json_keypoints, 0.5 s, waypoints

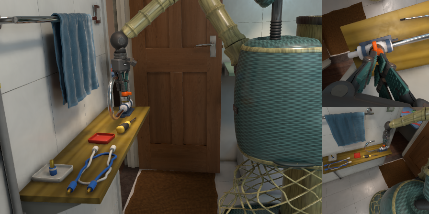R 684 -301 128, 0 -1 -100, 66 75 0, 7. Base. Camera 573 1246 457, -5 -96 -27, -100 6 -4
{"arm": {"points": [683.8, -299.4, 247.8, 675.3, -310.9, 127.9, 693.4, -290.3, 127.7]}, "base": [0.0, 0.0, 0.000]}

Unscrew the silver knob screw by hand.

{"arm": {"points": [687.1, -284.2, 246.5, 692.0, -293.3, 126.5, 683.8, -275.1, 126.5]}}
